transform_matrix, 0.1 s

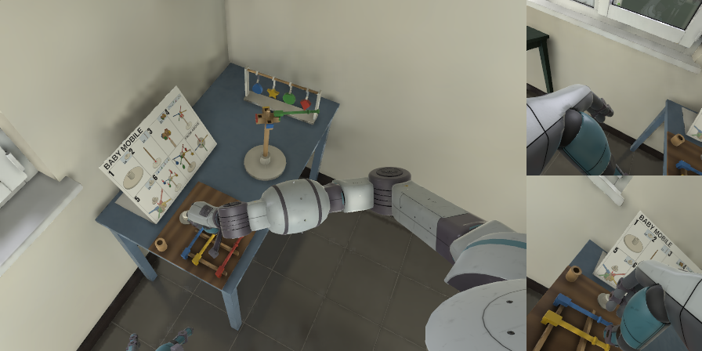R 726 -47 147, 10 -12 -99, 99 15 8, 22, tips 21 37 153, 34 79 154, 9 80 155. L 547 262 223, 43 -54 -72, -63 -75 19, 119, tips 21 14 152, 30 -130 154, 6 -130 154. Base. Camera 248 224 1251, 36 -41 -84, -73 -68 2
right matrix: -0.137 0.986 0.095 0.726 0.981 0.148 -0.122 -0.047 -0.134 0.077 -0.988 0.147; gripper: 0.022; thumb: 0.021 0.037 0.153; index: 0.034 0.079 0.154; middle: 0.009 0.080 0.155
left matrix: 0.645 -0.629 0.433 0.547 -0.374 -0.755 -0.539 0.262 0.666 0.186 -0.722 0.223; gripper: 0.119; thumb: 0.021 0.014 0.152; index: 0.030 -0.130 0.154; middle: 0.006 -0.130 0.154
base: 0.000 0.000 0.000

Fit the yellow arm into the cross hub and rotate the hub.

right matrix: -0.208 0.977 0.043 0.717 0.968 0.212 -0.132 -0.005 -0.138 0.014 -0.990 0.120; middle: 0.009 0.079 0.155
left matrix: 0.645 -0.630 0.433 0.547 -0.373 -0.754 -0.541 0.262 0.667 0.187 -0.721 0.222; thumb: 0.021 0.013 0.152
